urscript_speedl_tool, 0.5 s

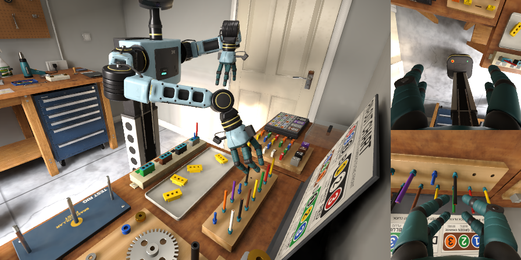R 184 372 493, 48 82 -31, 55 0 83, 21, tips 19 -18 131, 19 19 131, -19 19 131, -19 -19 131. L 152 221 964, 0 100 0, -48 0 -88, 112, tips 19 66 131, 19 -66 131, -19 -66 131, -19 66 131. Base. Camera 482, 1 46 89, 100 -2 0

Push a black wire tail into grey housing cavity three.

speedl(in_tool([0.001, 0.000, 0.002, 0.00, 0.00, 0.00]), a=5) # right
rq_move(243) # right
set_thumb([0.000, 0.016, 0.000]) # right
set_index([0.000, -0.019, 0.000]) # right
set_middle([0.000, -0.033, -0.011]) # right
set_ring([0.000, 0.033, -0.010]) # right
speedl(in_tool([0.000, 0.000, 0.000, 0.00, 0.00, 0.00]), a=5) # left
rq_move(0) # left
set_thumb([0.000, 0.000, 0.000]) # left
set_index([0.000, 0.000, 0.000]) # left
set_middle([0.000, 0.000, 0.000]) # left
set_ring([0.000, 0.000, 0.000]) # left
set_base([0.000, 0.000, 0.000])
